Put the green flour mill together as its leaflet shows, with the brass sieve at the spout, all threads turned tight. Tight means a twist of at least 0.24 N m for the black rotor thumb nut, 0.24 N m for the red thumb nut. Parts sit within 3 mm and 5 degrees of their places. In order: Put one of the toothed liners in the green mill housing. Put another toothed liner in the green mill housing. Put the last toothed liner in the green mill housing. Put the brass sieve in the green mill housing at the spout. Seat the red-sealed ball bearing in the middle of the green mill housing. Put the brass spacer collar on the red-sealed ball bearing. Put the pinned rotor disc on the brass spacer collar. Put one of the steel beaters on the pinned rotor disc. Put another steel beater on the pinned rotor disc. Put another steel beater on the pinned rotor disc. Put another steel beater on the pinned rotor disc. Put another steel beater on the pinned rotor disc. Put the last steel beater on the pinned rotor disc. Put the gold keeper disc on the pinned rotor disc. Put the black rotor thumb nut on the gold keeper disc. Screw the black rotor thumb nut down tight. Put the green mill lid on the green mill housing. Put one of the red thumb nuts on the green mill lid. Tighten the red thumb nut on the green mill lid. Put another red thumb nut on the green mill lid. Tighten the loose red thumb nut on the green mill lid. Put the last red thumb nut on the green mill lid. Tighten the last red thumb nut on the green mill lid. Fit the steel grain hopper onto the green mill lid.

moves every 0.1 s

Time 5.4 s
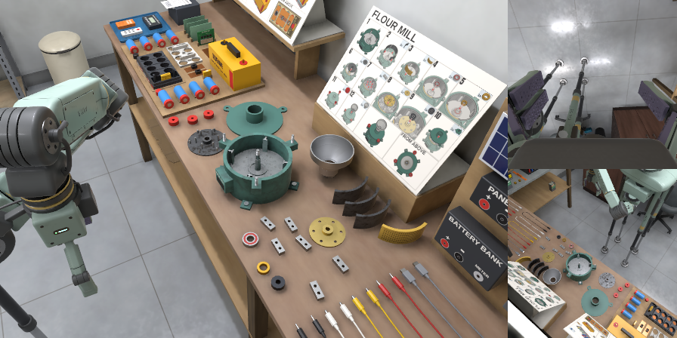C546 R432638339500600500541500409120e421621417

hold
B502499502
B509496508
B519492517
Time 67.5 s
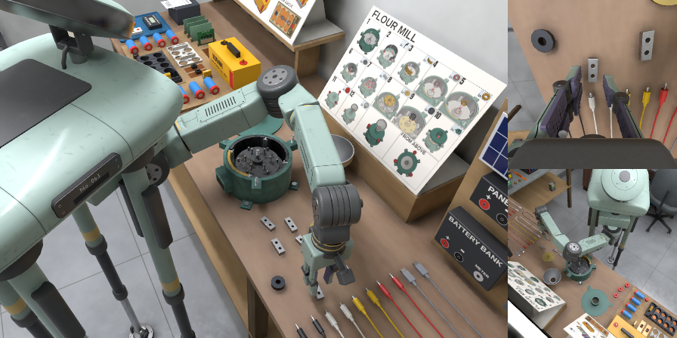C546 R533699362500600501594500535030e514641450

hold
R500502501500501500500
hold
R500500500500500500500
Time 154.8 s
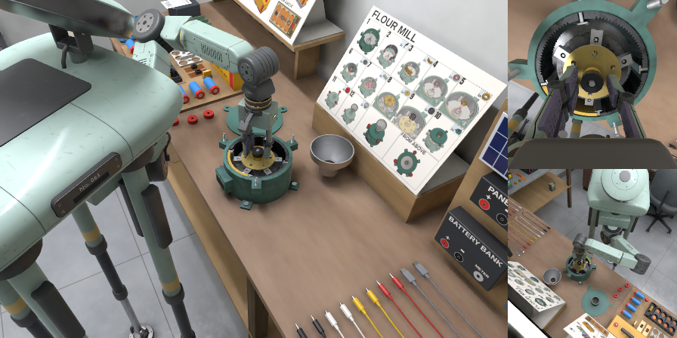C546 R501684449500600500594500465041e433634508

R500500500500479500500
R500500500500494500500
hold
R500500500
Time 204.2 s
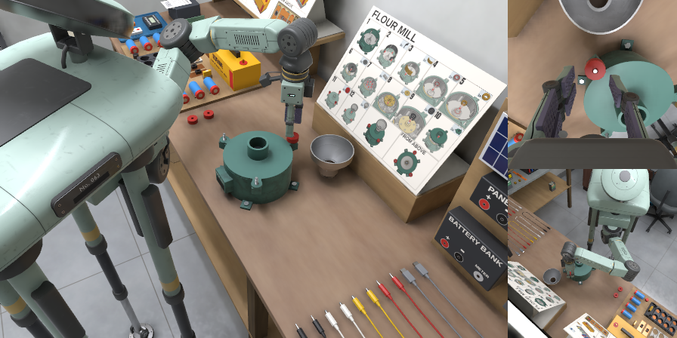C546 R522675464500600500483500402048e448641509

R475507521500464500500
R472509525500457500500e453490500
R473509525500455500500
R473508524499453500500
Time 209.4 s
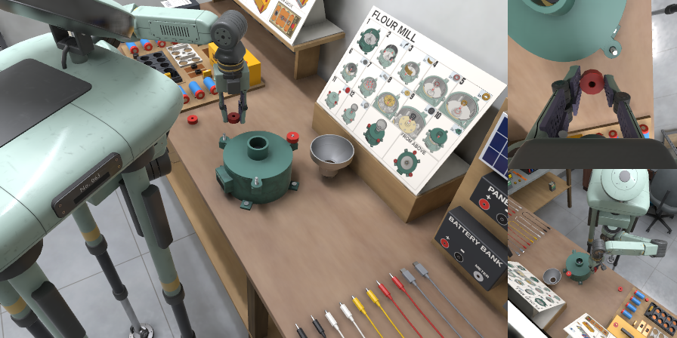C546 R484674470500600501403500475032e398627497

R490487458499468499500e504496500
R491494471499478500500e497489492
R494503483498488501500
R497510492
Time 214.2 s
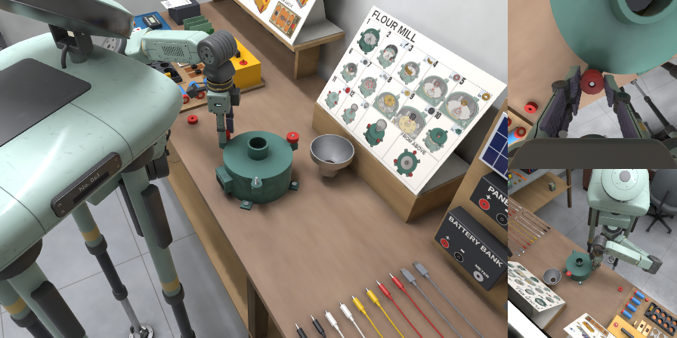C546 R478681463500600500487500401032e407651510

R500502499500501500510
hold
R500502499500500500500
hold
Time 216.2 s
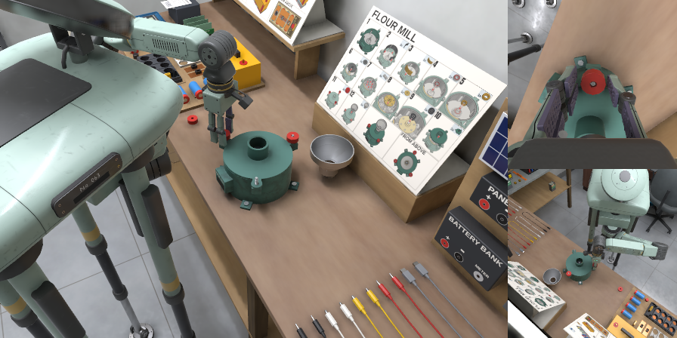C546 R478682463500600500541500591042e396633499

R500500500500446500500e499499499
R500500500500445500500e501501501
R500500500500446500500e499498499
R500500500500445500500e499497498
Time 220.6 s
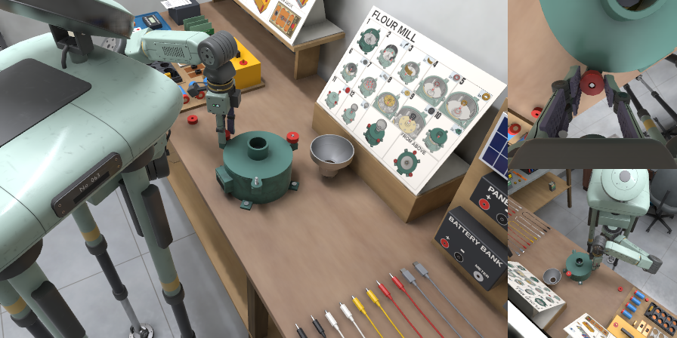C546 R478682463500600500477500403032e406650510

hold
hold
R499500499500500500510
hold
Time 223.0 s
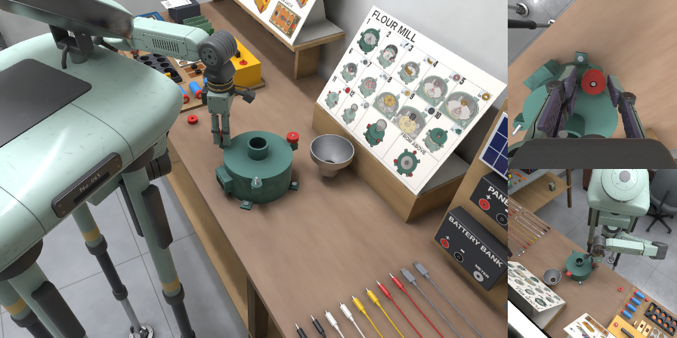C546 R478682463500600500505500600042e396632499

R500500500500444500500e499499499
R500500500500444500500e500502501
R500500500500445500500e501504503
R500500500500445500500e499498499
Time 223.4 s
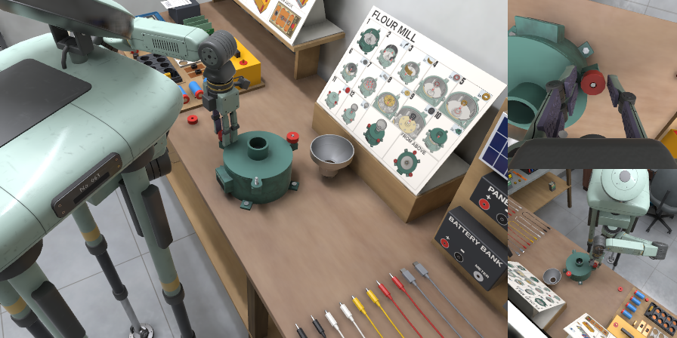C546 R478682463500600500430500571042e396632499

R500500500500444500500e499497498
R500500500500444500500e500500500
R500500500500445500500e501503502
R500500500500445500500e500500500
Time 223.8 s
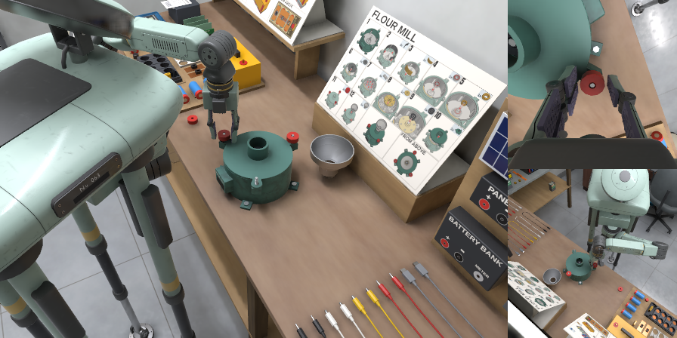C546 R478682463500600500400500496042e396632499

R500500500500449500460e500499500
R500500500500467500460e501501501
R500500500500488500460
hold
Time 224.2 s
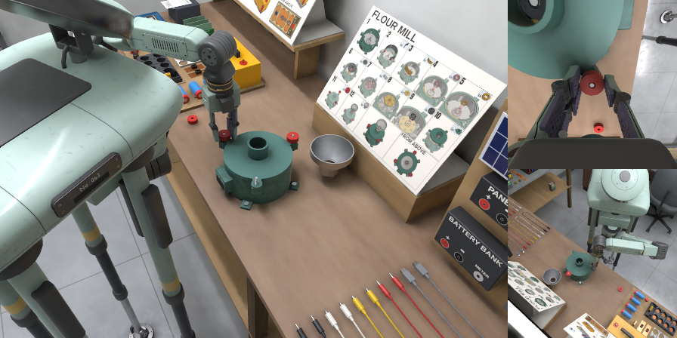C546 R478682463500600500410500457033e396632499

hold
hold
R500500500500505500500
R500500500500525500500
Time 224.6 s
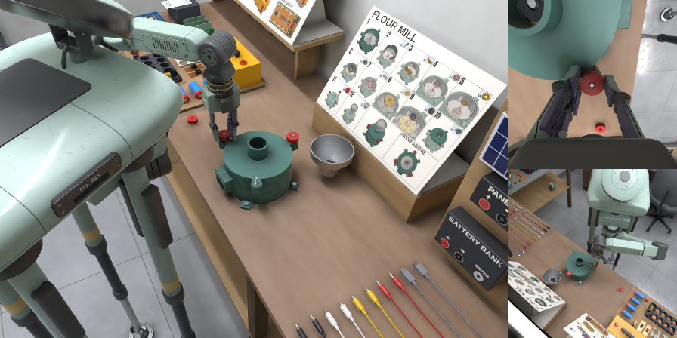C546 R478682463500600500407500463032e396633499

R500500500500547500500e518533522
R500500500500559500500e516531520
R500500500500560500500e509515509
R501500500500560500500e502502502
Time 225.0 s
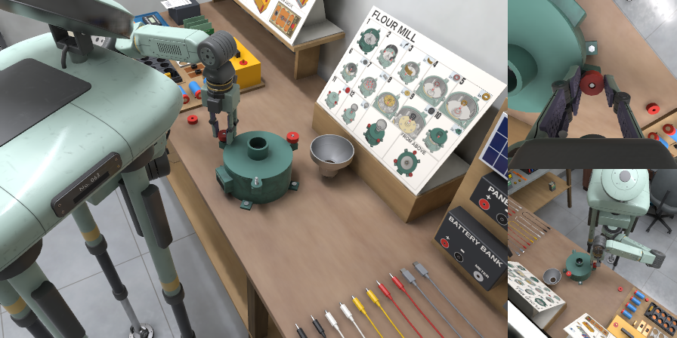C546 R478682463500600500411500546032e401643506

R501500500500560500500e501500500
R501500500500560500500e499498499
R501500500500561500500e499498499
R501500499500561500500e502501501
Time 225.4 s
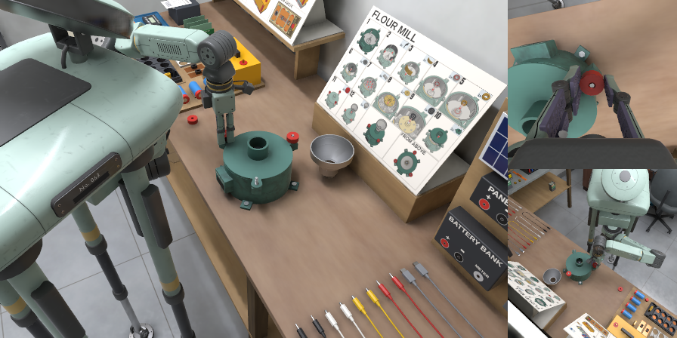C546 R477682463500600500479500598032e401643506

R501500499500561500500e501499500
R501500499500561500500e501499500
R501500498500561500500e499496499
R501500498500561500500e500498500
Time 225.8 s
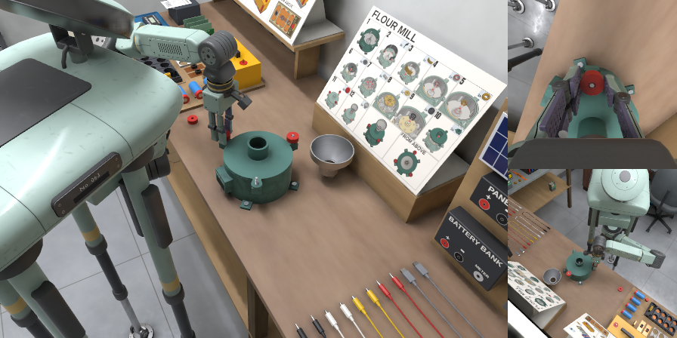C546 R478682464499600500564500577032e401643506

R501500498500562499500e502504502
R501500498500561499500e500501500
R500500498500560500500e500500500
R500500498500560500500e498497498
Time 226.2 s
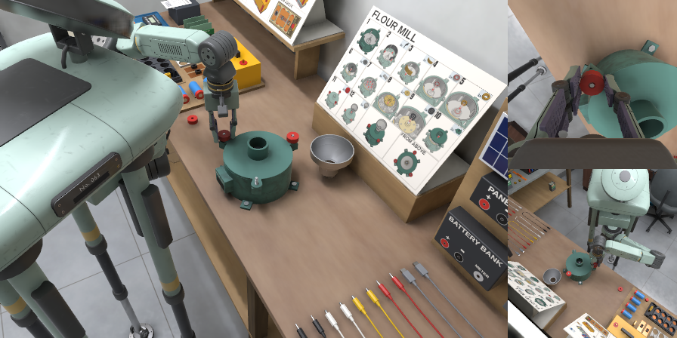C546 R478682464500600501599500510032e402643506

R500500498499562500500e499499499
R500500498499560500500e501502501
R499500498500561500500e500501500
R499500498500561501500e500499500
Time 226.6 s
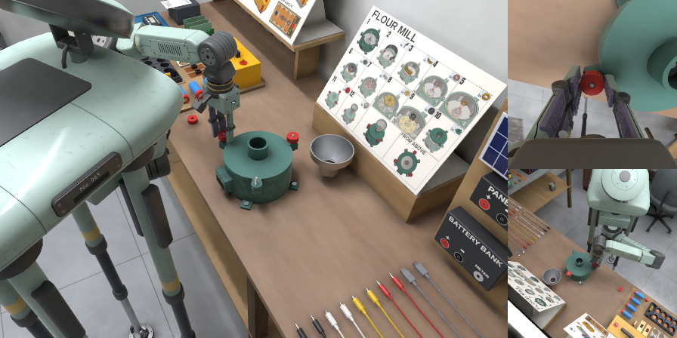C546 R478682463501600501561500421032e402644506

R499500498500560501500e503503502
R499500499500561501500e505505503
R499500499500556501500e509512507
R499500499500536501500
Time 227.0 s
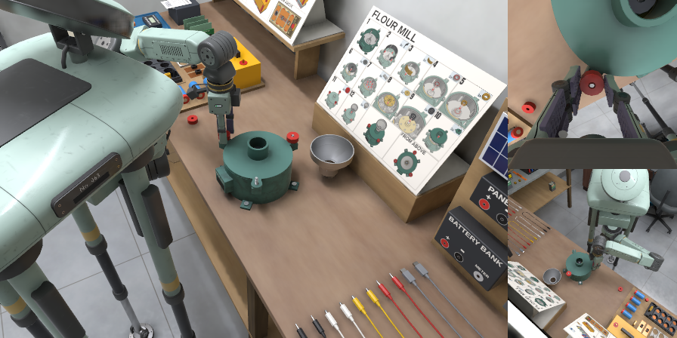C546 R478682463500600500483500402032e404647508

R499500499500514501500
hold
hold
R499500500500500500510
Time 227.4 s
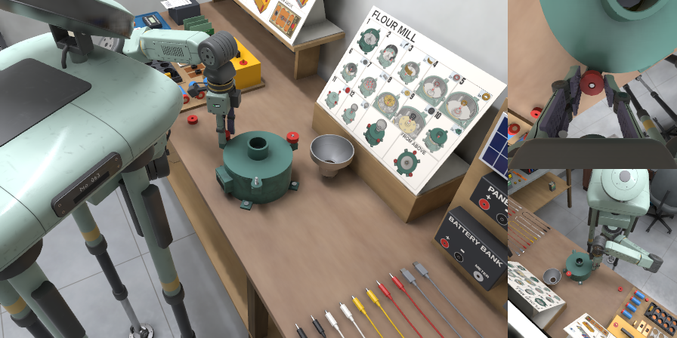C546 R478682463500600500478500403032e405649509

hold
hold
hold
R500500499500496500500
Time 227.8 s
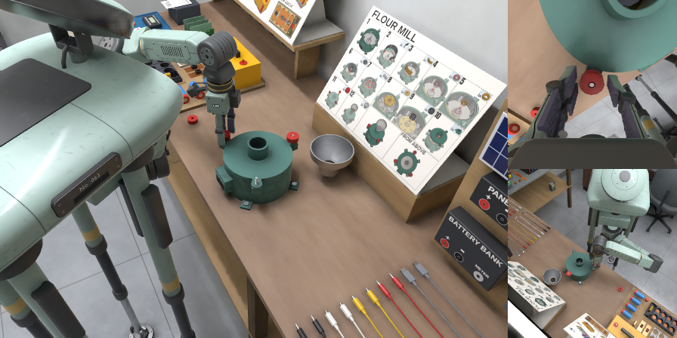C546 R478682463500600500478500402042e405649509

R500500499500477500500e489482491
R500500500500456500500
R500500501500446500500e478462477
R500500500500445500500
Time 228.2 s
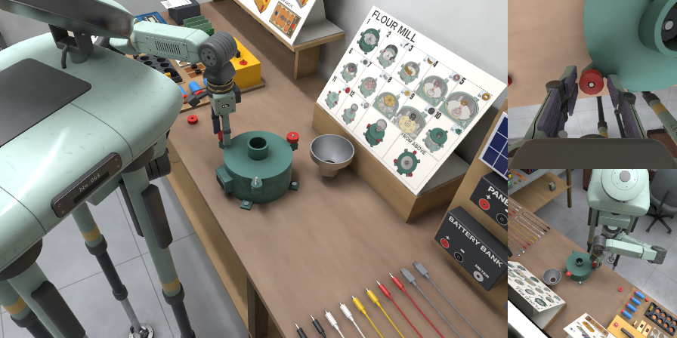C546 R478682463500600500541501409042e399638503

R500500500500444500500e489481487
R500499500499445499500e496497496
R500500501499445499500e497500498
R500500500500445500500e499500500
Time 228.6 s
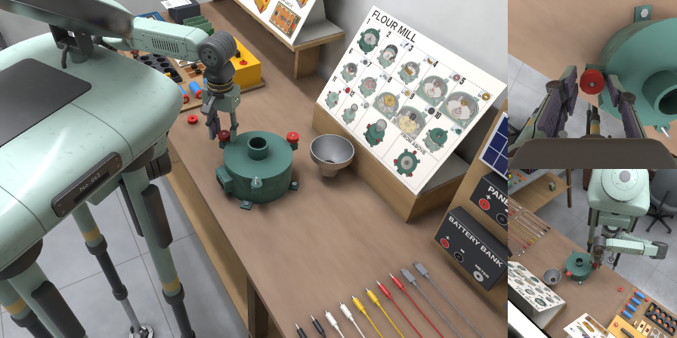C546 R478682463500600500595500469042e395632499

R500500499500445500500e502502502
R500500500500445500500e501503502
R500500500500445500500e499499500
R500500500500444500500e500499500
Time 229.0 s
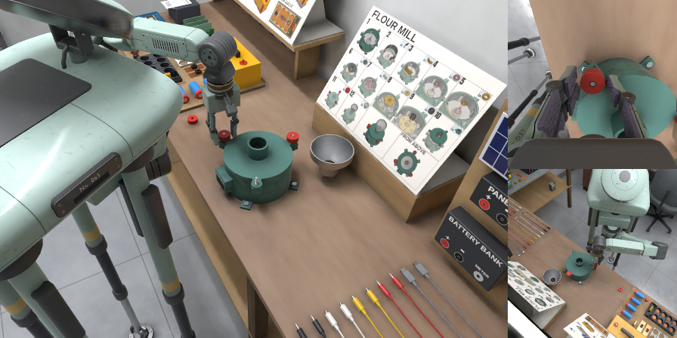C546 R478682463500600500588500548042e396632499

R500500500500444500500e500501501
R500500500500444500500e501503502
R500500500500445500500e499499499
R500500500500444500500e498498498
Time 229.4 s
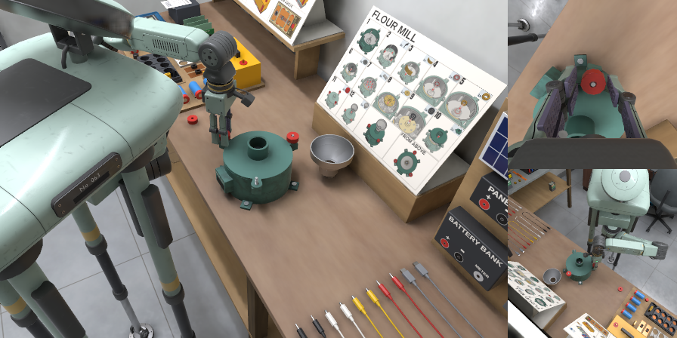C546 R478682463500600500523500597042e396632499

R500500500500445500500e500500500
R500500500500445500500e501502502
R500500500500444500500e500500500
R500500500500443500500e499499499
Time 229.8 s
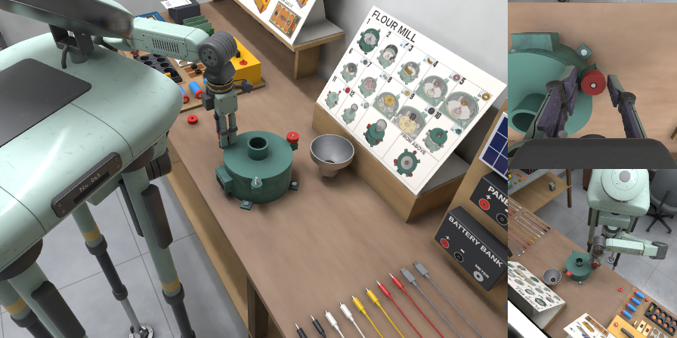C546 R478682463500600500445500583042e396632499

R500499500500444500500e500500500
R500500500500444500500e501501501
R500500500500445500500e499499499
R500500500500443500500e499499499
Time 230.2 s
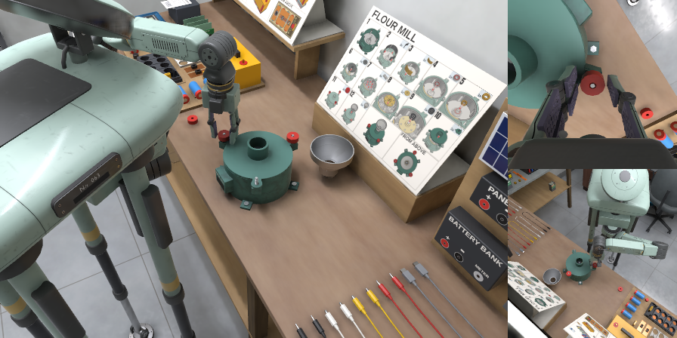C546 R478682463500600500401500515042e396632499

R500500500500444500500e501501501
R500500500500448500460e499496498
R500500500500468500460
R500500500500488500460
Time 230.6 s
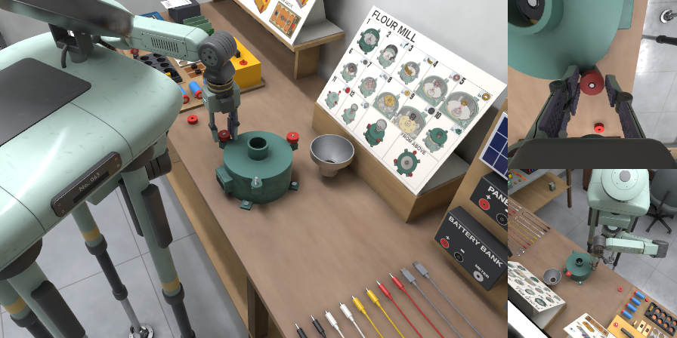C546 R478682463500600500410500457033e395630498

R500500500500498500464
hold
hold
R500500500500504500500
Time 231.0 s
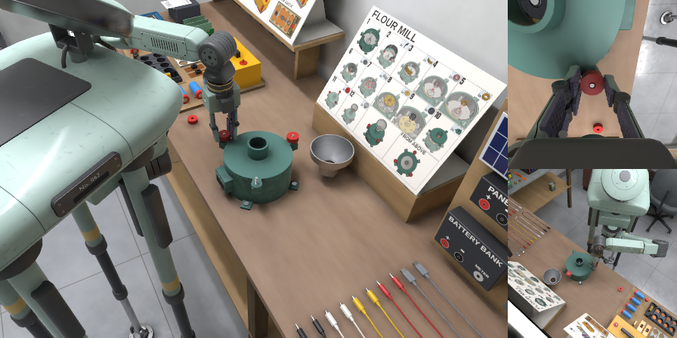C546 R478682463500600500410500456032e395630497

R500500500500525500500e509519514
R500500500500548500500
R500500500500559500500
R500500500500560500500e513523514
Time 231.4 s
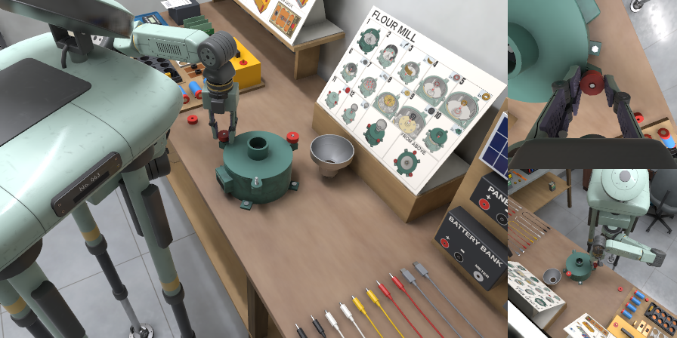C546 R478682463500600500403500524032e400641505

R501500500500560500500e505507504
R501500500500560500500e502502501
R501500500500561500500e501500500
R501500500500561500500e501499500
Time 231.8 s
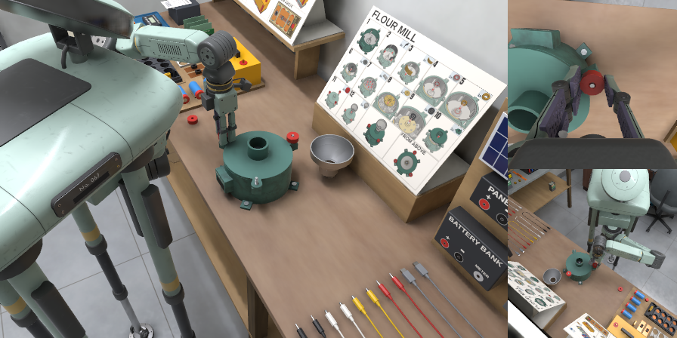C546 R478682463500600500457500590032e401644506

R501500499500560500500e500497499
R501500499500561500500e499497499
R501500499500561500500e501501501
R501500499500560500500e503501501
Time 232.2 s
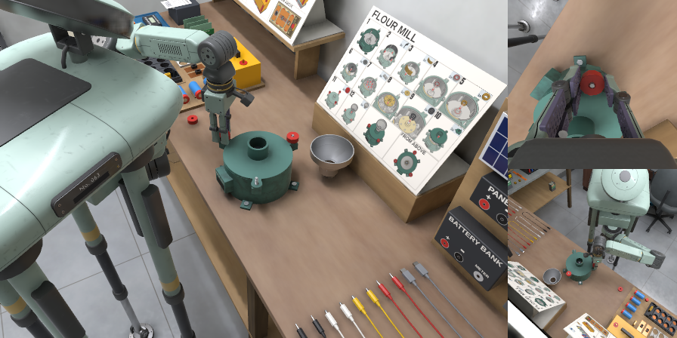C546 R478682463500600500544500590032e402644506

R501500498500560500500e501498500
R501500498500561500500e499497499
R501500498500561499500e499499499
R501500498500560500500e499500501
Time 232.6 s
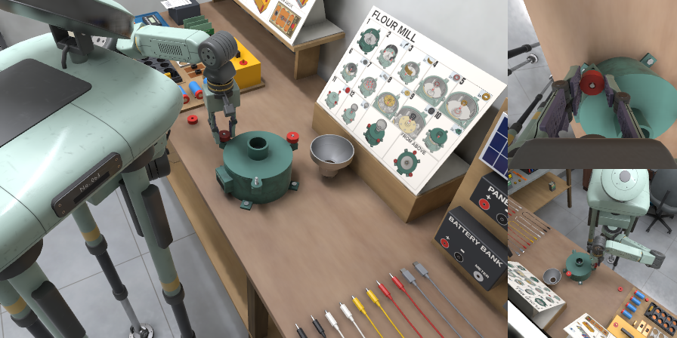C546 R478682464500600500595500532032e402643506

R500500498500560500500e500500500
R500500498499561500500e498499499
R500500498499561500500e499499499
R500500498499561500500e501502501
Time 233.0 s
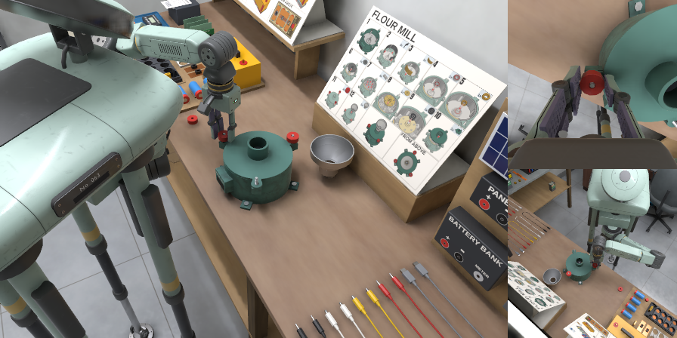C546 R478682463500600500578500438032e402643506

R499500498500561500500e500501500
R499500498500561500500e500499499
R499500498500560501500e506508505
R499500499500556501500
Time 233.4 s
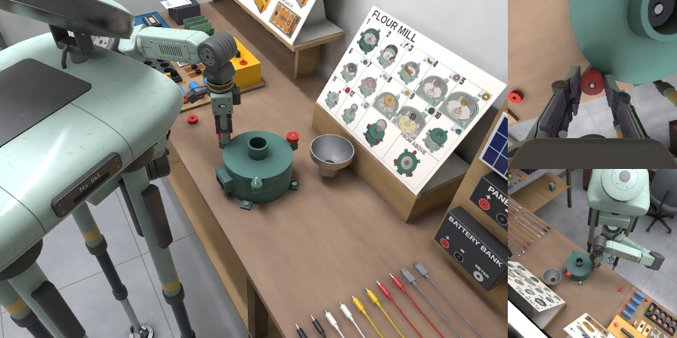C546 R478682463500600500500500400032e403645507

R499500499500535501500e514519510
hold
R499500499500502500500
hold
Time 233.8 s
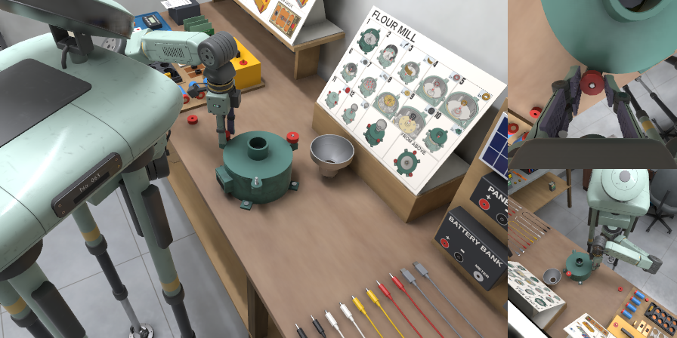C546 R478682463500600500479500402032e406651510

hold
R499500499500500500510
hold
hold
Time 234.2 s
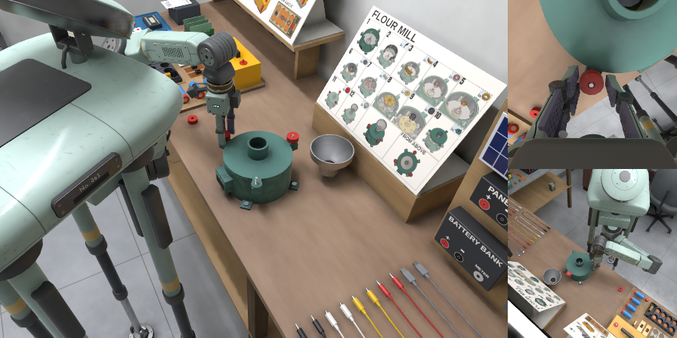C546 R478682463500600500478500402041e406651510

hold
R500500500500495501500
R500500500500477500500
R500500500500457500500e480469484
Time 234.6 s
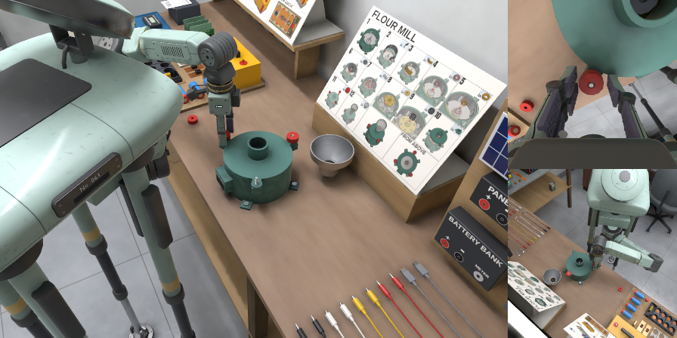C546 R478682463500600500501500400042e405648509

R500500500500446500500
R500500500500444500500e478460475
R500500500500445499500e484473481
R500499500500445499500e493490492
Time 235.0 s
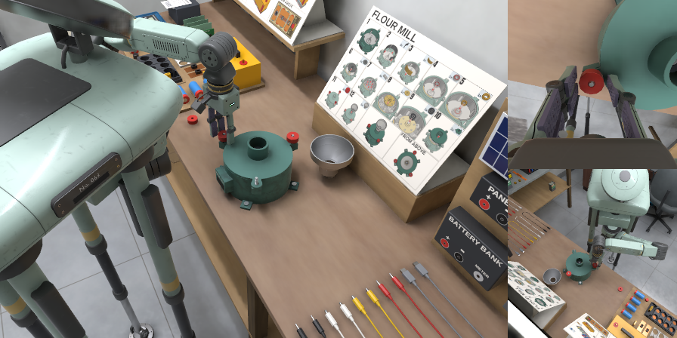C546 R478682463500600501575501434042e396633500

R500500500499444499500e499501499
R500500501499446500500e498500499
R500500501500444500500e499498499
R500500500500443500500e500501501
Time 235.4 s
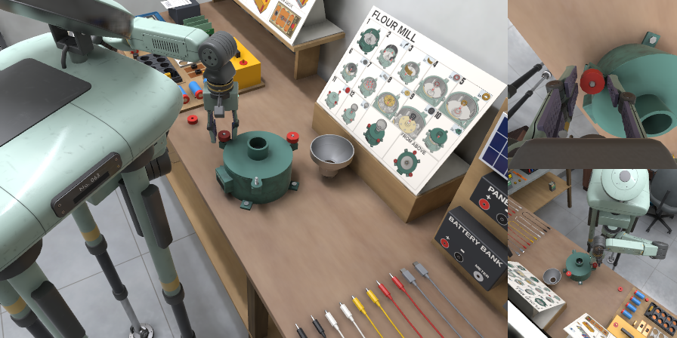C546 R478682463500600500600500509042e396632499

R500500500500445500500e501504503
R500500500500445500500e500501500
R500500500500445500500e499498498
R500500500500444500500e500500500
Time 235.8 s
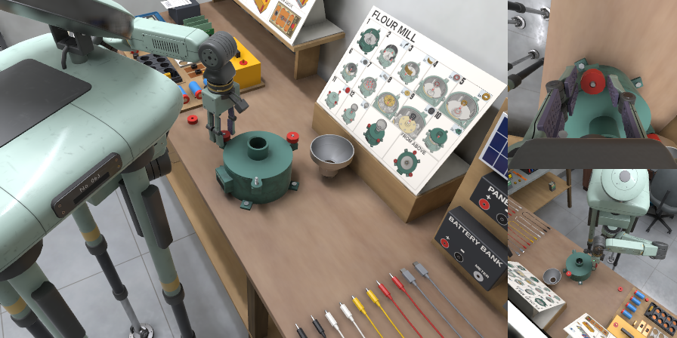C546 R478682463500600500561500580042e396632499

R500500500500444500500e501502502
R500500500500445500500e500499500
R500500500500445500500e499499499
R500500500500445500500e500502501
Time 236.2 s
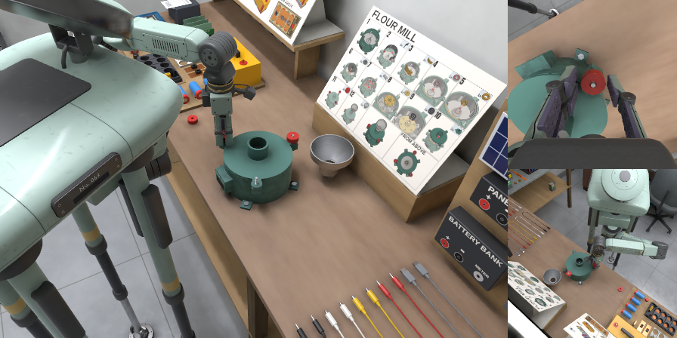C546 R478682463500600500483500598042e396632499

R500500500500445500500e501504503
R500500500500445500500e499498499
R500500500500445500500e499497498
R500500500500444500500e500500500
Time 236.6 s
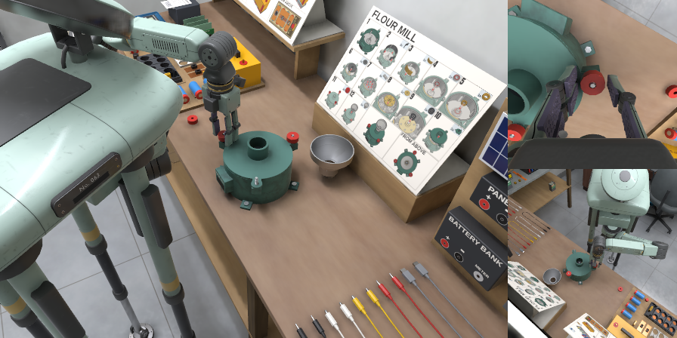C546 R478682463500600500416500554042e395632499

R500500500500445500500e500500500
R500500500500445500500e500499499
R500500499500443500500e500499499
R500500500500448500460e499497498
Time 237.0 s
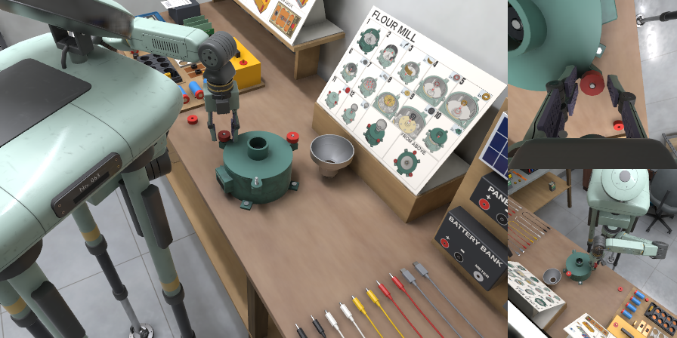C546 R478682463500600500403500476042e395632499

R500500500500468500460e499497498
R500500500500488500460
R500500500500498500463
hold
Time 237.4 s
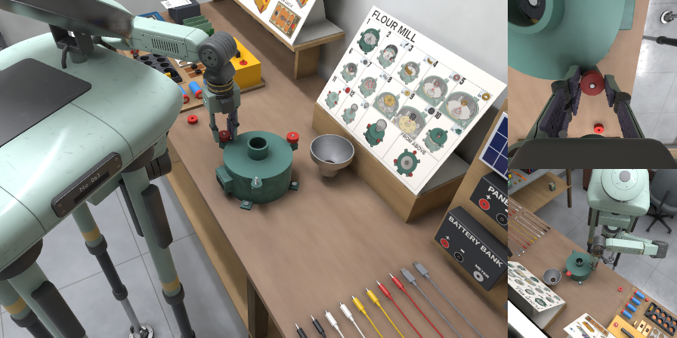C546 R478682463500600500410500457033e395631498

hold
R500500500500504500500
R500500500500525500500
R500500500500548500500e517534523
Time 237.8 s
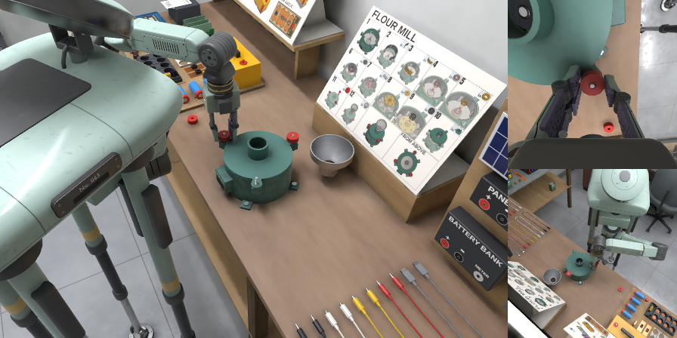C546 R478682463500600500402500481033e396633500

R500500500500559500500e519535523
R500500500500559500500e513520512
R500500500500559500500e502504502
R501500500500560500500e500500500
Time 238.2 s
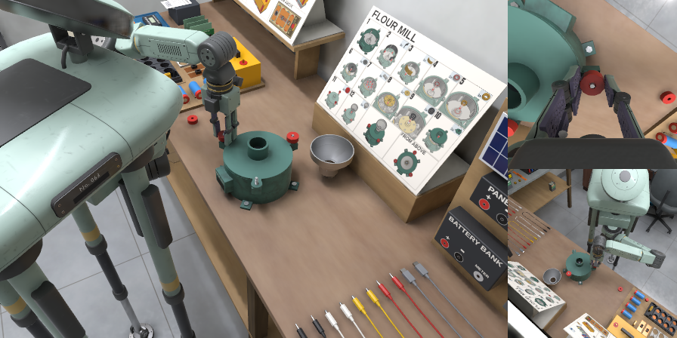C546 R478682463500600500424500564033e401643506

R501500500500561500500e502503502
R501500500500560500500e501501501
R501500500500561500500e501498499
R501500499500561500500e502500501
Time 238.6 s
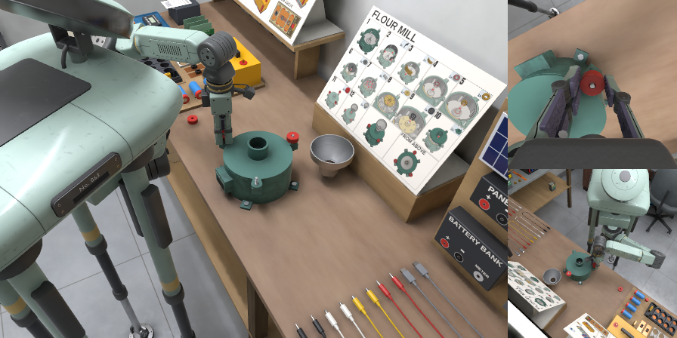C546 R477682463500600500502500600033e401644506

R501500499500560500500e502499500
R501500499500560500500e501499500
R501500498500561500500e499497499
R501500498500561499500e500499499
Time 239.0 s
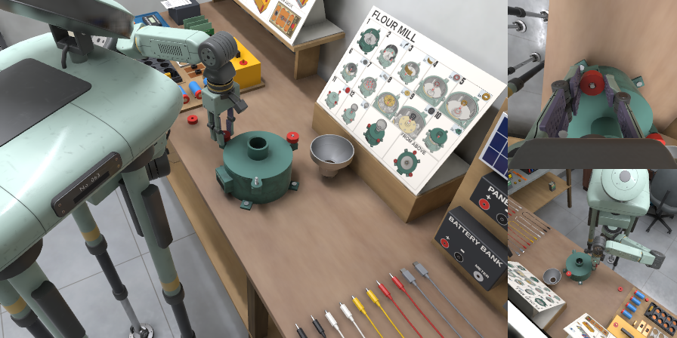C546 R478683463499600500572500570033e402644506

R501500498500561499500e500500500
R501500498500561500500e500500501
R501500498500561500500e500498499
R500500498499560500500e501500499
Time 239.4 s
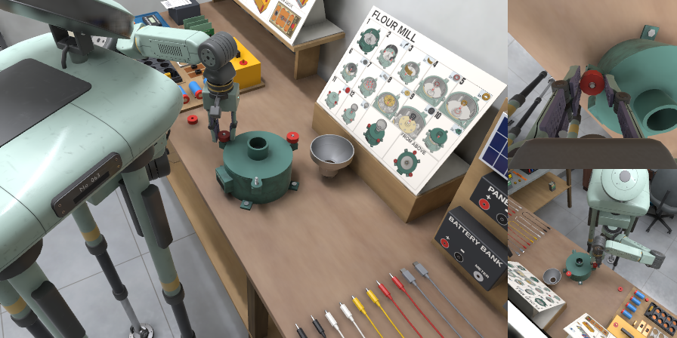C546 R478683463500600501597500475033e402644506

R500500498499560500500e501501500
R500500498500560500500e500499500
R500500499500561500500e500500500
R500500499500561500500e499498499
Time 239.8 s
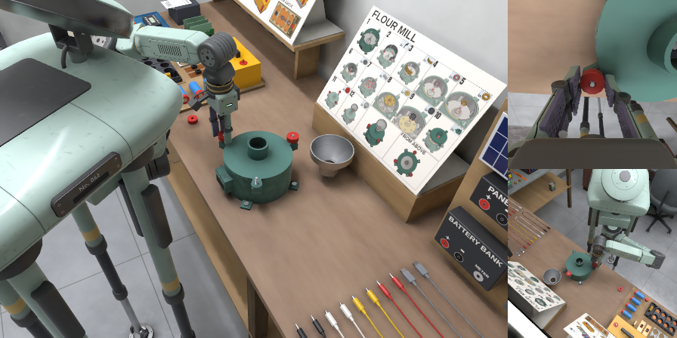C546 R478683463500600500552500415033e402644506

R501500499500561500500e508511506
R500500499500557500500
R500500499500538500500e517523511
R501500499500515501500
